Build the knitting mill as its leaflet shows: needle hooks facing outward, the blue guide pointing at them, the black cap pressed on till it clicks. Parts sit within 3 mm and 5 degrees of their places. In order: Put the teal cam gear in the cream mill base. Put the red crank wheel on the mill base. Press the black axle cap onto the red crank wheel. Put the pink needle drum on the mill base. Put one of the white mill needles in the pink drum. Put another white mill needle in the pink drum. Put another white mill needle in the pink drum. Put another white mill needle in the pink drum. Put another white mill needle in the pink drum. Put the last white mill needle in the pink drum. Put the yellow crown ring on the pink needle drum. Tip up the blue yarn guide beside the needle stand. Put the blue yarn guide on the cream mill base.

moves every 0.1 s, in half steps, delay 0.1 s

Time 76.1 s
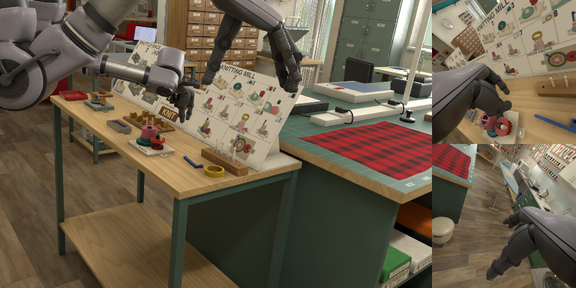C520 R514527401501600500599499511096t515488623i526605624m505606625r484606622l460602603e431534401 L487592564501599511470510405005t515468624i522439626m505456574r489460566l473462559e401535515

L611514466501526496500
L598514472501522497500
L565522480501514497500
L532528490499508498500
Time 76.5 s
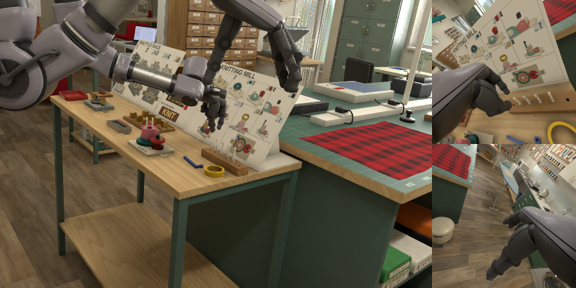C520 R514527401501600500599499511096t515488623i526605624m505606625r484606622l460602603e431534401 L511595557504599511454512412005t515468624i522439626m505456574r489460566l473462559e419533512

L508524498
L501514502
L500506500
hold
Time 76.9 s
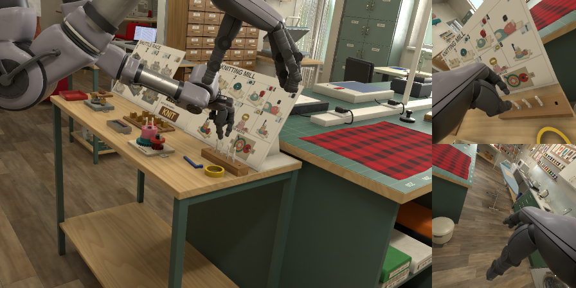C520 R514527401501600500599499511096t515488623i526605624m505606625r484606622l460602603e431534401 L515600556505599511451512414005t515468624i522439626m505456574r489460566l473462559e424532513

hold
hold
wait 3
L498514501
L499526503
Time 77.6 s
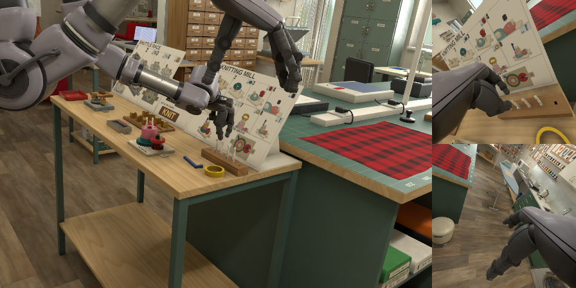C520 R514527401501600500599499511096t515488623i526605624m505606625r484606622l460602603e431534401 L515600556506599511451512414005t515468624i522439626m505456574r489460566l473462559e424532513

L499526503
L501518502
L500510500
hold
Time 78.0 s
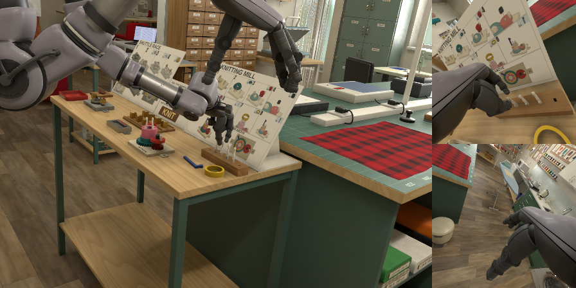C520 R514527401501600500599499511096t515488623i526605624m505606625r484606622l460602603e431534401 L515605556506599511451512414005t515468624i522439626m505456574r489460566l473462559e425532514

hold
Lt501498500i500503499
Lt500495500i499507500
hold
Lt500495500i499505500
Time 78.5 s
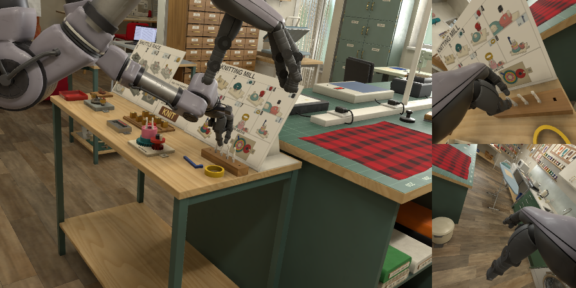C520 R514527401501600500599499511096t515488623i526605624m505606625r484606622l460602603e431534401 L515606556506599511451512414000t515465624i521443626m505456574r489460566l473462559e426532514

Lt500495500i499506499
Lt501499500i500504499
Lt501498499i500505498m500500498r500500499l500500499
Lr500500498l500500498
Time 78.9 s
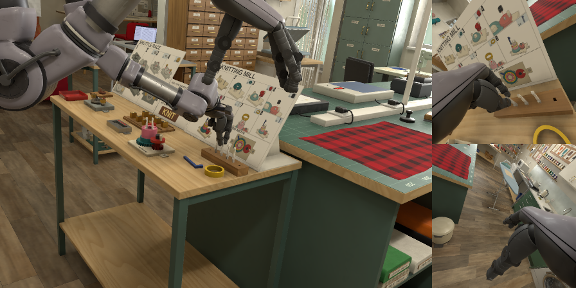C520 R514527401501600500599499511096t515488623i526605624m505606625r484606622l460602603e431534401 L515605556506599511451512414000t515463625i521446626m505456574r489460566l473462559e426532514

Li500503499m500500497r500500497
hold
hold
L500486500
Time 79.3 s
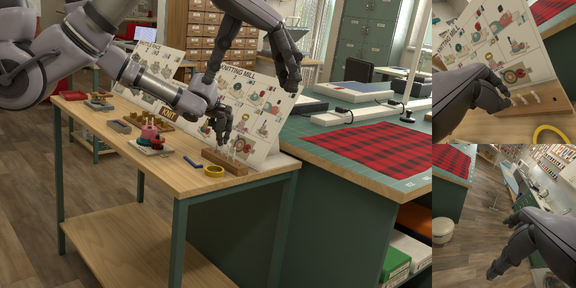C520 R514527401501600500599499511096t515488623i526605624m505606625r484606622l460602603e431534401 L515606556506599511451512414000t515463625i521446626m505456571r489460563l473462557e426532514

L500472500
L500466500
L500462500
L500450500
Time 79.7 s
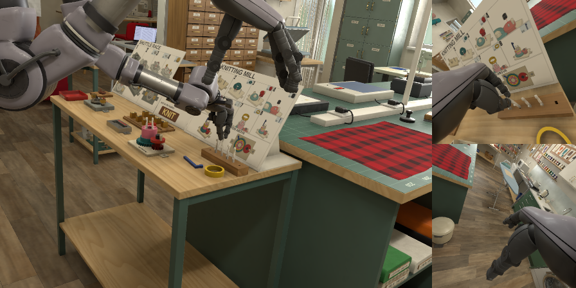C520 R514527401501600500599499511096t515488623i526605624m505606625r484606622l460602603e431534401 L515600556506599511451512414000t515463625i521446626m505456571r489460563l473462557e424533513

L494438502
L464432513500508500500
L430434526500516500500
L402454536503522501500
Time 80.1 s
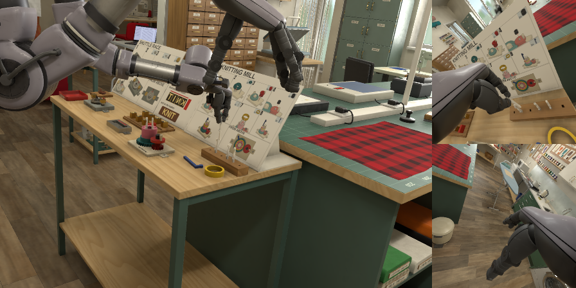C520 R515527401501600500599499511096t515488623i526605624m505606625r484606622l460602603e431534401 L510586558507599510447512416000t515463625i521447626m505456571r489460563l473462557e417534512

L387468541502526499500
L380476544500528500500
L380476546501528502500
L384474544500528500500
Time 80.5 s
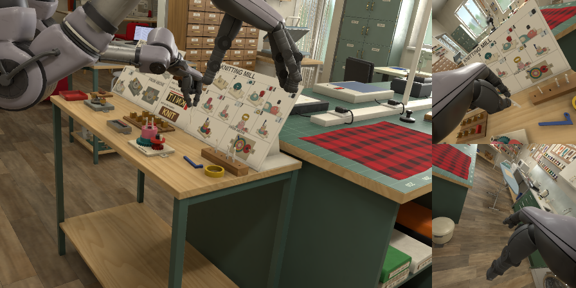C520 R514527401501600500599499511096t515488623i526605624m505606625r484606622l460602603e431534400 L485579566509599510432513428000t515463625i521447626m505456571r489460563l473462557e389533523

L383476542500526500500
L385476542500526500500
L395478539500526500500
L417498528500522500500
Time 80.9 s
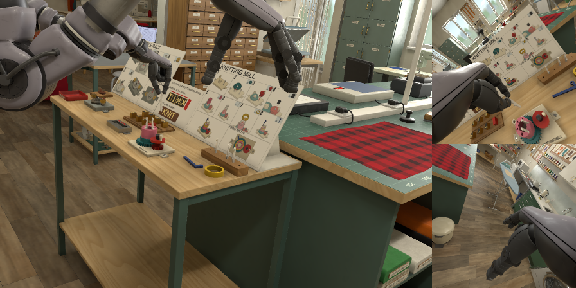C520 R514527401501600500599499511096t515488623i526605624m505606625r484606622l460602603e431534400 L461573576511599508419513443000t515463625i521447626m505456571r489460563l473462557e359513551

L439524519498516501500
L465546509498508501500
L487556506
L499556498
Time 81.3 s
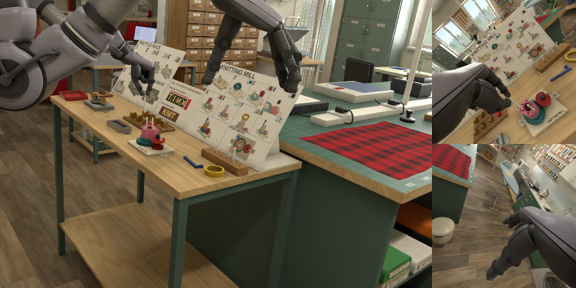C520 R514528401501600500599499511096t515488623i526605624m505606625r484606622l460602603e431534401 L449579580511599507414513451000t515463625i521447626m505456571r489460563l473462557e352494567

L500548500
L500532500
L500516500
hold
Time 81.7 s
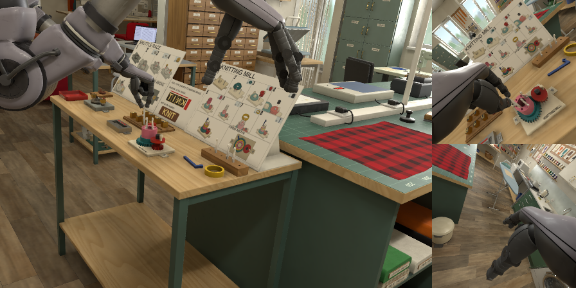C520 R514527401501600500599499511096t515488623i526605624m505606625r484606622l460602603e431534401 L449588579511599507414513451000t515463625i521447626m505456571r489460563l473462557e352504557

hold
L500500500
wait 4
L498506501
L498510501
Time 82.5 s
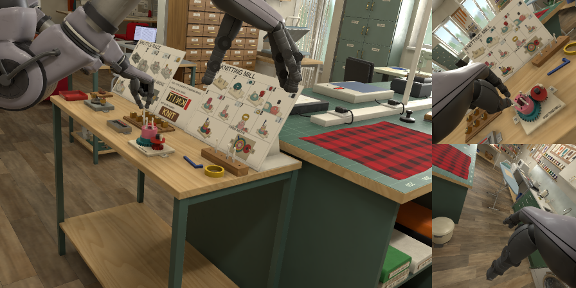C520 R514527401501600500599499511096t515488623i526605624m505606625r484606622l460602603e431534401 L449588579511599507414513451000t515463625i521447626m505456571r489460563l473462557e352504556

L498512501
L500512500
hold
L500502500
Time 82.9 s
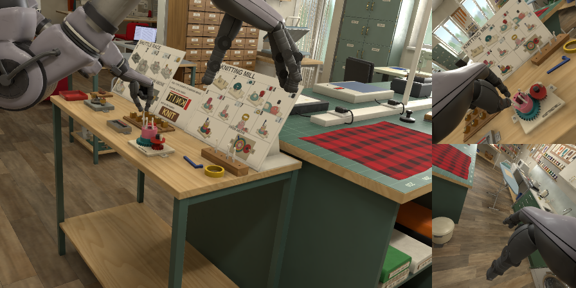C520 R514527401501600500599499511096t515488623i526605624m505606625r484606622l460602603e431534401 L449591580511599507414513451000t515463625i521447626m505456571r489460563l473462557e353506555

hold
Lt500497499m500500499l500499499
hold
hold
